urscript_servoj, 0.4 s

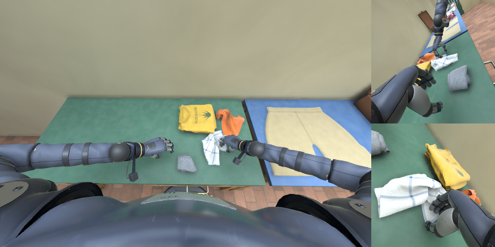R joints 32 61 -83 105 21 -22 37, 401 -220 815, 3 2 -100, 77 64 3, 26, tips 15 26 124, 21 67 125, 4 67 125, -13 68 122, -27 70 109. L joints 44 67 -98 129 10 -18 37, 311 115 926, 12 -23 -97, -43 86 -26, 45, tips 15 -17 124, 21 -77 125, 4 -77 126, -13 -77 122, -28 -79 109. Torso joints 833. Base. Head 3 58. Camera 117 4 1529, 53 3 -85, 5 -100 0
servoj([0.5651, 1.0602, -1.4446, 1.8320, 0.3606, -0.3844, 0.6535]) # right
rq_move(186) # right
set_thumb([0.015, 0.026, 0.124]) # right
set_index([0.021, 0.067, 0.125]) # right
set_middle([0.004, 0.067, 0.125]) # right
set_ring([-0.013, 0.068, 0.122]) # right
set_little([-0.027, 0.070, 0.109]) # right
servoj([0.7681, 1.1672, -1.7032, 2.2590, 0.1682, -0.3094, 0.6475]) # left
rq_move(136) # left
set_thumb([0.015, -0.017, 0.124]) # left
set_index([0.021, -0.077, 0.125]) # left
set_middle([0.004, -0.077, 0.126]) # left
set_ring([-0.013, -0.077, 0.122]) # left
set_little([-0.028, -0.079, 0.109]) # left
set_torso([0.833])
set_base([0.000, 0.000, 0.0000])
set_head([0.0519, 1.0139])

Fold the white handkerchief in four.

servoj([0.5606, 1.0560, -1.4441, 1.8232, 0.3565, -0.3780, 0.6546]) # right
rq_move(235) # right
set_thumb([0.017, 0.043, 0.120]) # right
set_index([0.021, 0.059, 0.123]) # right
set_middle([0.004, 0.063, 0.124]) # right
set_ring([-0.013, 0.062, 0.122]) # right
set_little([-0.027, 0.064, 0.109]) # right
servoj([0.7726, 1.1664, -1.7055, 2.2584, 0.1730, -0.3095, 0.6459]) # left
rq_move(135) # left
set_index([0.021, -0.076, 0.125]) # left
set_middle([0.004, -0.077, 0.125]) # left
set_base([0.000, 0.000, -0.0004])
set_head([0.0490, 1.0137])
